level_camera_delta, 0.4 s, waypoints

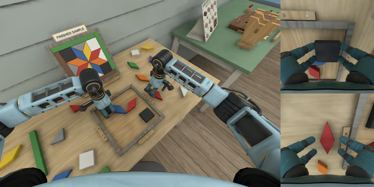R 90 533 384, 0 100 0, -77 0 -64, 54, tips 19 -35 119, 19 36 120, -19 36 120, -19 -36 120. L -171 528 267, 0 100 0, -66 0 76, 52, tips 19 34 118, 19 -34 119, -19 -34 119, -19 34 119. Base. Head 0 55. Camera 567, 0 82 57, 100 0 0

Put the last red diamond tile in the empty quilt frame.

R501509499500500500483t500509491i500491491m500491491r500509491 L499510498500501500485t500493498i500511497m500512497r500488497 B500500500
